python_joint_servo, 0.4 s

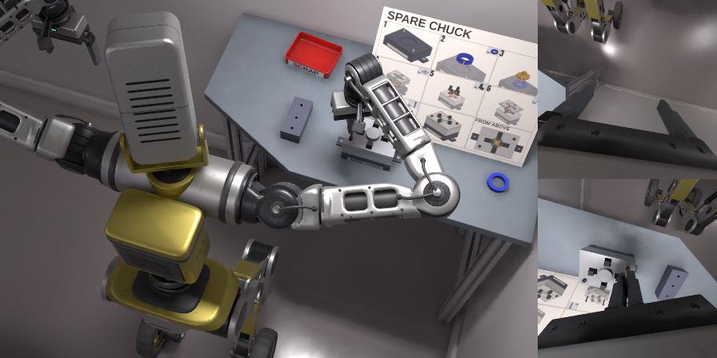R joints 124 74 -104 122 -72 101 -157, 337 -305 137, 0 0 -100, -44 90 0, 4. L joints 14 115 16 118 127 -103 33, 278 352 234, 0 0 -100, 0 100 0, 110. Torso joints 301. Base. Camera -487 -399 1408, 44 17 -88, 31 -95 -2
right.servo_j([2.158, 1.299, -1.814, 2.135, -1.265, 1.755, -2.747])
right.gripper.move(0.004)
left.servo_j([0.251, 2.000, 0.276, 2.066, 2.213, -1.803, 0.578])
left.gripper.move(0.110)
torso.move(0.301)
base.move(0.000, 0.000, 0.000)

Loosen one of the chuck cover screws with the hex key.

right.servo_j([2.165, 1.294, -1.806, 2.130, -1.255, 1.766, -2.664])
right.gripper.move(0.000)
